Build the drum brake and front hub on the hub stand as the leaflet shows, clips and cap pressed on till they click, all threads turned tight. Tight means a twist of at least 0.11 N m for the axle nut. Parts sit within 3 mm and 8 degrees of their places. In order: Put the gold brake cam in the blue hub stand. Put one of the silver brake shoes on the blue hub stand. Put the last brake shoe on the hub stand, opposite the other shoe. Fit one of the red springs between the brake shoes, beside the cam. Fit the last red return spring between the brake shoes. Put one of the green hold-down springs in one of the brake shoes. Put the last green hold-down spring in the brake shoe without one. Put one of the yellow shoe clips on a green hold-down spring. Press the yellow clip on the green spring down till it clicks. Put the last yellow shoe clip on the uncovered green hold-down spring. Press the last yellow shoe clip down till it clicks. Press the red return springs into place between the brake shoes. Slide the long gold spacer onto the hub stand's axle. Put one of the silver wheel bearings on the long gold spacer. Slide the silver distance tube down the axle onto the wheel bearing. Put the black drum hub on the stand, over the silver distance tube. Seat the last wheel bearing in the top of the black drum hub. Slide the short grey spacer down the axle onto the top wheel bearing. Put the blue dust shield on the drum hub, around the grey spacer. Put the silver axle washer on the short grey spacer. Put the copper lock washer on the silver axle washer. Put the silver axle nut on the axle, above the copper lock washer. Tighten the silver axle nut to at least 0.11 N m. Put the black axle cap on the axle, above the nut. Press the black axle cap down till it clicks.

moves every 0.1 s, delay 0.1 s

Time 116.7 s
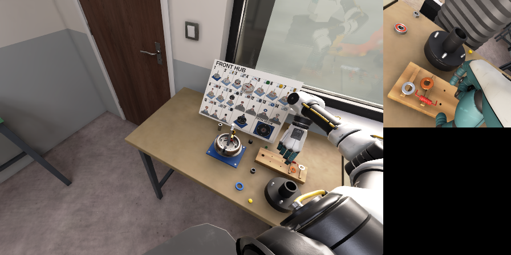C547 R601649348505600497442500419035t515512611i515581612m507544574r490540566l479539559e603580296 E473546

R501505486
R502505486
R501506487
R501504491
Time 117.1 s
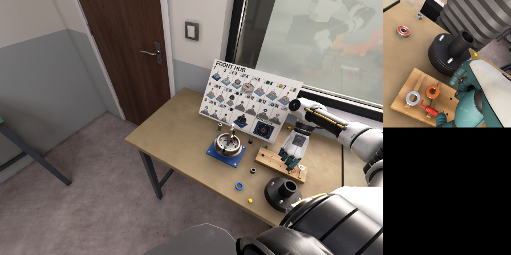C547 R602652343505600497442501418035t515512611i515581612m507544574r490540566l479539559e606573294 E473546

R500502495
R499502497
R499502498
R498502498
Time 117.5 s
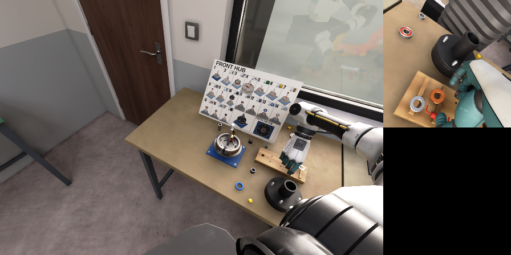C547 R602654341505600497442501418034t515513610i515581612m507544574r490540566l479539559e607572293 E473546

R498501497
R498501496
R498500496
R498500496t500498502
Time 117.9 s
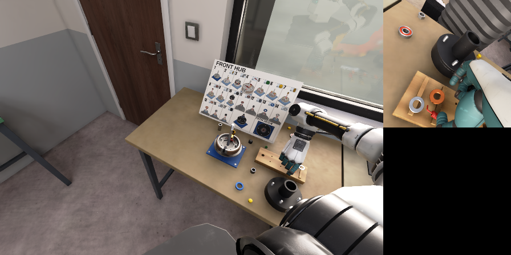C547 R602654341505600497442501418033t515514610i515581612m507544574r490540566l479539559e608572294 E473546

R498500496t500498502
R498500495
R498500495
R497500495t501499502
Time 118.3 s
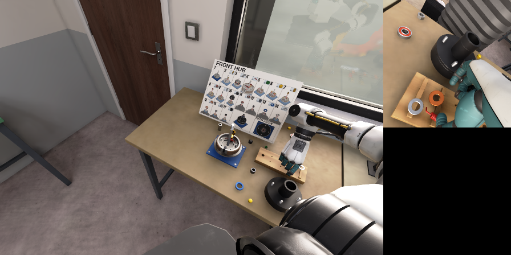C547 R602654340506600498442501418035t515512611i515581612m507544574r490540566l479539559e608569294 E473546

hold
hold
R499500497
R499497497
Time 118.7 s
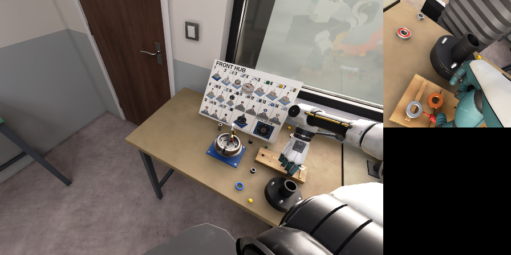C547 R601654339506600498442501418035t515512611i515581612m507544574r490540566l479539559e608567294 E473546

R499494498
R495491501
R491489505t500500499
R488489506t500501498
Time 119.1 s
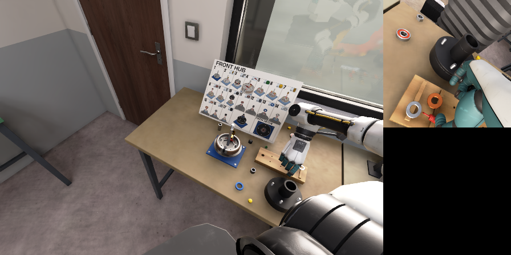C547 R600653339505600497442501419036t515511612i515581612m507544574r490540566l479539559e608564295 E473546

R488491505
R492494502
R497497500
hold
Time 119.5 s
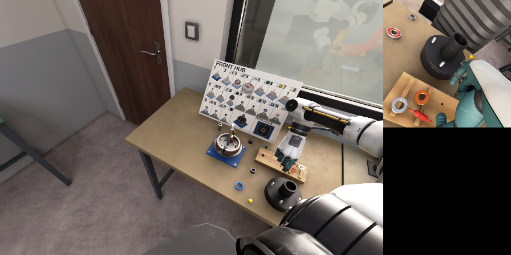C547 R596650342505600497442500419035t515512611i515581612m507544574r490540566l479539559e608567295 E473546

hold
hold
hold
R504500496499500498500
R508503494497500496500
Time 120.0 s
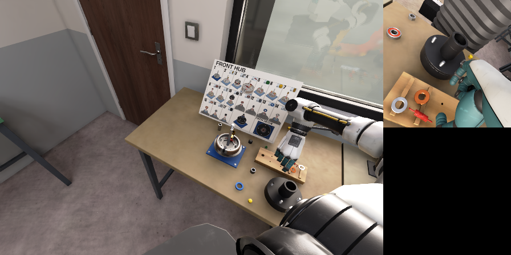C547 R596650342505600497442500419035t515512610i515581612m507544574r490540566l479539559e607568295 E473546

R510505493497500495500
R509506494497500496500
R506504495498500497500
R502503497499500498500
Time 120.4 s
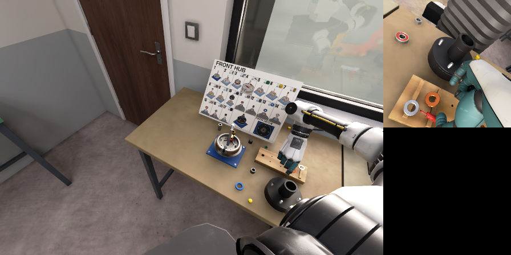C547 R601652340511599493442500418035t515512610i515581612m507544574r490540566l479539559e607573293 E473546

R500502498
R499502498
R498501498t500500501
R498501497
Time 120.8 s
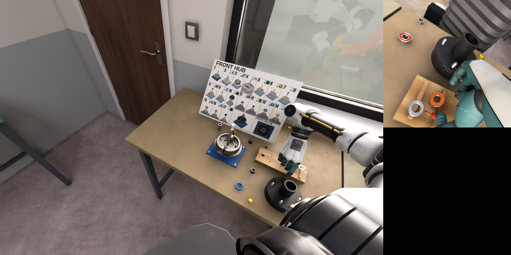C547 R602654340513599492442501419035t515513610i515581612m507544574r490540566l479539559e606576293 E473546

R498500497
R498500497t499499501
R498500497
R498500497t499499501
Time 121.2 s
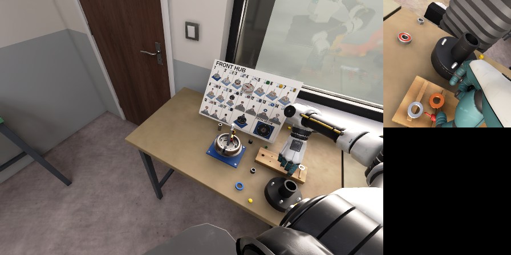C547 R601654339513599492442501418034t516513610i515581612m507544574r490540566l479539559e607575293 E473546

hold
R499499498
R499496498t499498501
R498493499
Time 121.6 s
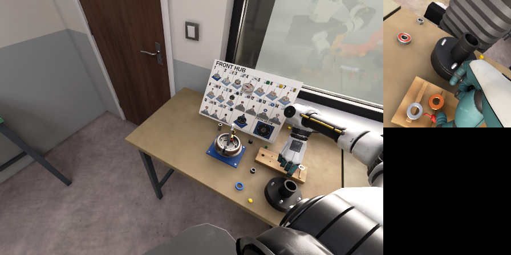C547 R601654339513599492442501418034t515513611i515581612m507544574r490540566l479539559e607574293 E473546

R495490503
R491489506t500501500
R489490507
R490492507
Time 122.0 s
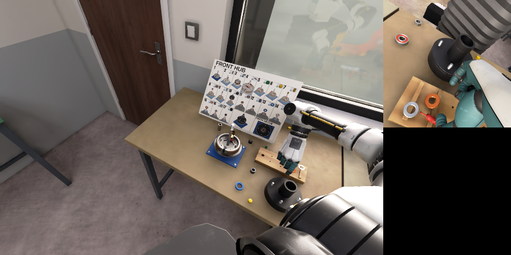C547 R599651340512599492442501418035t514512611i515581612m507544574r490540566l479539559e606574294 E473546

R493495504
R497497501
hold
hold
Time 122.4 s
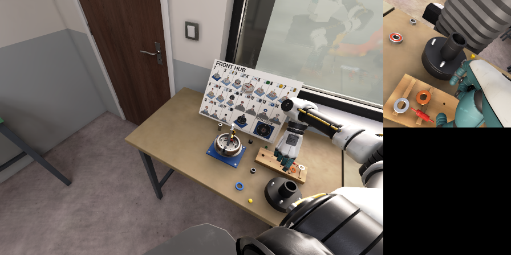C547 R597650342512599492442501418035t515512611i515581612m507544574r490540566l479539559e605577294 E473546

R494495507500509500500
R487491516500518500500
R481489522500524500500
R478489524500526500500
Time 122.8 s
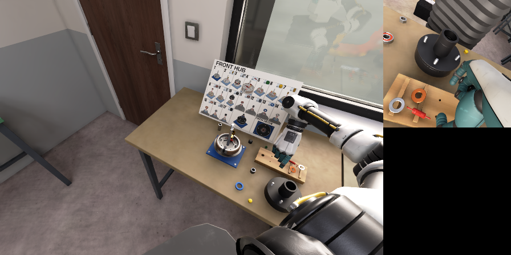C547 R595648346511599490432500426035t515512611i515581612m507544574r490540566l479539559e604579295 E473546

R476488525501528500500
R474488525501528500500
R474488525501528500500
R473489524501528501500
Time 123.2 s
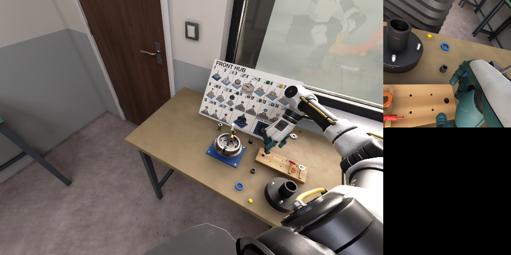C547 R584644358506599486407500462035t515512611i515581612m507544574r490540566l479539559e600582299 E473546

R473489524501529501500
R473490523501529500500
R474491521502528500500
R474491520502528500500
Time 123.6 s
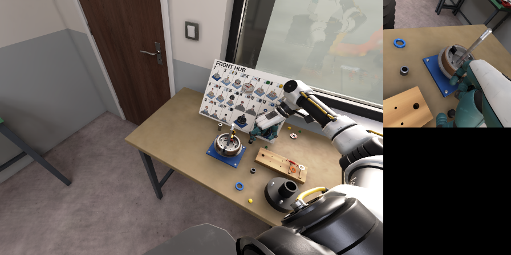C547 R574640367500599486400500498035t515512611i515581612m507544574r490540566l479539559e601580299 E473546

R476492520501528500500
R479493519501528500500
R482495517501528499500
R485496516502529499500
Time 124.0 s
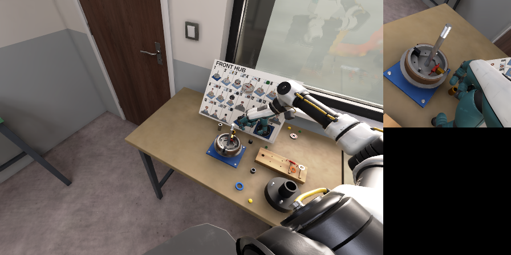C547 R564638376495599487408500538035t515512611i515581612m507544574r490540566l479539559e603577297 E473546

R488497515502529499500
R492498514501527499500
R495499511501524500500
R498500508501519500500
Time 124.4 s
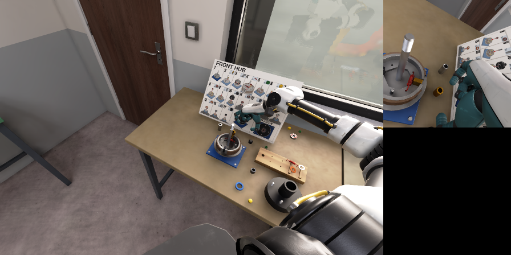C547 R559637383492599491431501572035t515512611i515581612m507544574r490540566l479539559e605574296 E473546

R499500504501511500500
hold
hold
R499498499
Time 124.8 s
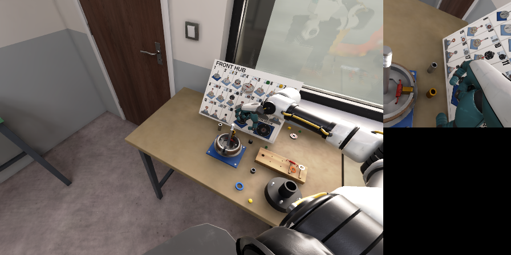C547 R559637385490599493445500584035t515512611i515581612m507544574r490540566l479539559e606575294 E473546

B500500499
B501504492
B503511479
B506519465
B509526451
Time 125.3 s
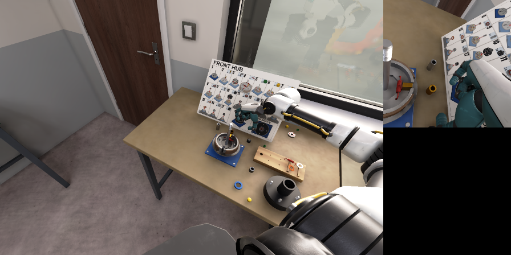C547 R558637385490599493445500583035t515512611i515581612m507544574r490540566l479539559e604575292 E473546

B511532440
B513536432
B514538427
B514538426
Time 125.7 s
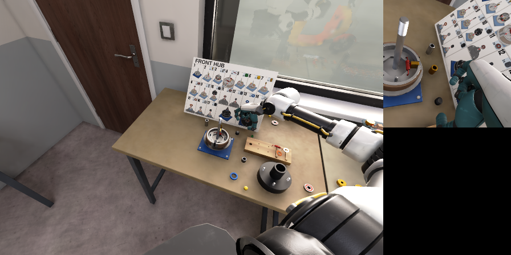C547 R558637385490599494445500583035t515512611i515581612m507544574r490540566l479539559e605575295 E473546

B514537428
B513535433
B511529443
B508524453
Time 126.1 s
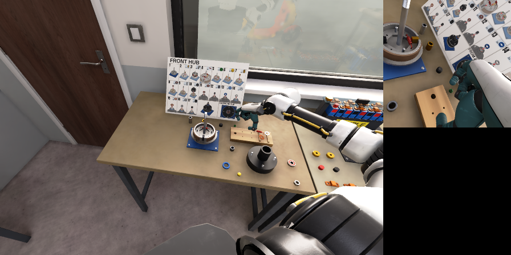C547 R559637386490599494445500583035t515512611i515581612m507544574r490540566l479539559e606575295 E473546

B506517466
B503510482
hold
hold
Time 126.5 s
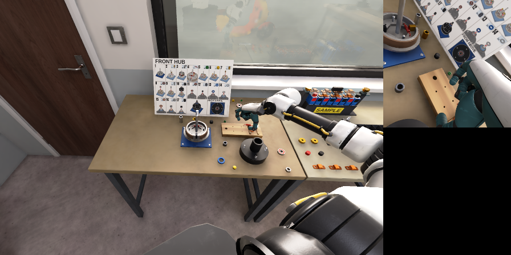C547 R560637386490599494445500583035t515512611i515581612m507544574r490540566l479539559e607575295 E473546

hold
hold
hold
R505499503500508499500
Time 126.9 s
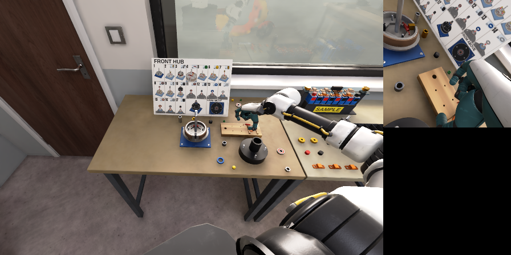C547 R559637385490599494445500583035t515512611i515581612m507544574r490540566l479539559e605575294 E473546

R515503509500517499500
R522508513501524499500
R524512515501527499500
R525515515501528499500
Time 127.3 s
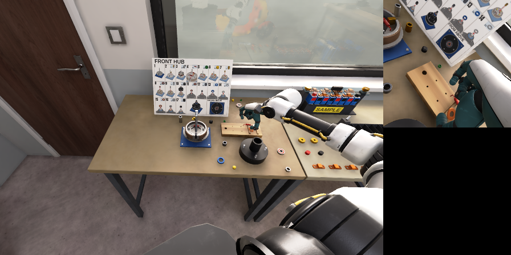C547 R564639389490599496463500593035t515512611i515581612m507544574r490540566l479539559e606577293 E473546

R524515515500527498500
R521513513500524498500
R515510511500519499500
R508506506501511499500
